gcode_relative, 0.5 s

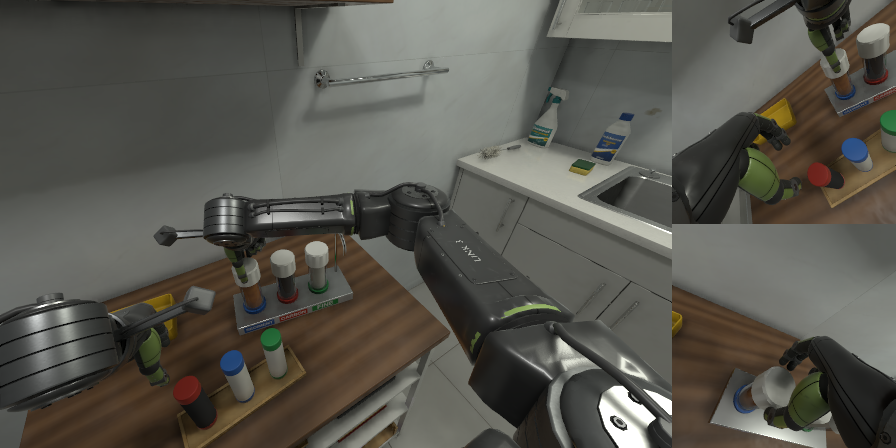R 587 -114 172, 1 0 -100, 94 -34 2, 61, tips 15 9 124, 23 85 125, 6 85 125, -10 40 65, -22 39 59. L 415 59 213, 0 0 -100, -100 0 0, 47, tips 15 -16 124, 24 -77 125, 7 -78 125, -10 -40 66, -21 -39 60. Base. Head -32 36. Camera 97 -47 618, 68 -43 -59, -53 -85 0

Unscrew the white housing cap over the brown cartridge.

T1 G91 G1 X-0.8 Y0.8 Z-1.7 A0.6 B-0.6 C-56.0 S61.0
T1 M100 (ring) 0.0 -0.3 0.9
T2 G91 G1 X0.0 Y0.5 Z-0.1 A0.0 B0.0 C0.0 S47.1
